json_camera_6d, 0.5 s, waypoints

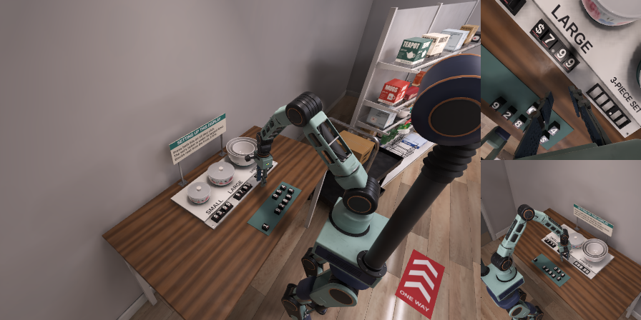R 114 114 1259, -1 79 62, -43 -56 71, 38. Base. Camera 944, 1 -78 -62
{"arm": {"position": [0.114, 0.114, 1.259], "rotation": [-0.903, 0.260, -0.343, -0.430, -0.562, 0.706], "gripper": 0.038}, "base": [0.000, 0.000, 0.000]}

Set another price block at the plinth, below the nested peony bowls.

{"arm": {"position": [0.177, 0.120, 1.253], "rotation": [-1.000, -0.005, -0.005, -0.001, -0.618, 0.786], "gripper": 0.038}, "base": [0.000, 0.000, 0.000]}
